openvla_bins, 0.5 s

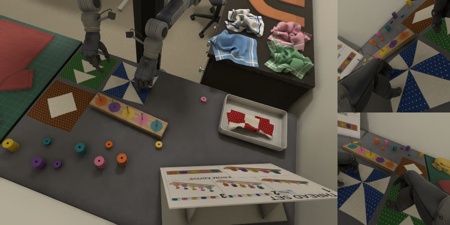R -274 -202 874, 24 57 78, -33 81 -49, 30, tips 15 16 124, 15 78 126, 6 44 74, -10 40 66, -22 39 60. L -115 -123 891, -9 48 87, 34 -81 48, 31, tips 15 -16 124, 15 -79 126, 6 -43 74, -10 -40 66, -21 -39 60. Base. Camera 740, 9 -49 -87

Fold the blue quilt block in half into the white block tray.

128 128 128 128 128 128 79 128 128 128 128 128 128 128 128 128 128 128 128 128 128 128 128 128 128 128 128 128 78 128 128 128 128 131 128 128 128 128 128 128 128 128 128 128 128 128 128
